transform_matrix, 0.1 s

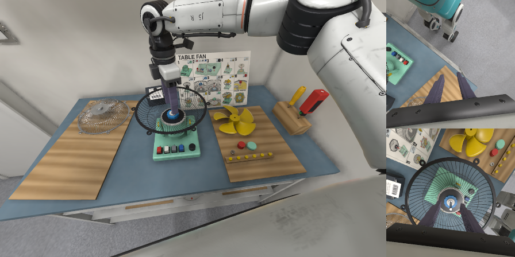R 544 -44 211, 0 1 -100, -98 -19 0, 60. L 300 319 313, 0 0 -100, -64 77 0, 40. Base. Head -15 50. Camera 144 -21 534, 62 -17 -76, -27 -96 0
right matrix: 0.192 -0.981 -0.002 0.544 -0.981 -0.192 0.006 -0.044 -0.006 0.000 -1.000 0.211; gripper: 0.060
left matrix: -0.768 -0.641 0.003 0.300 -0.641 0.768 -0.002 0.319 0.000 -0.004 -1.000 0.313; gripper: 0.040
base: 0.000 0.000 0.000
head: -0.270 0.869

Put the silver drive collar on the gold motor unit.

right matrix: 0.243 -0.970 -0.002 0.539 -0.970 -0.243 0.006 -0.056 -0.006 0.000 -1.000 0.244
left matrix: -0.768 -0.641 0.003 0.300 -0.641 0.768 -0.002 0.319 -0.001 -0.004 -1.000 0.313
head: -0.268 0.868
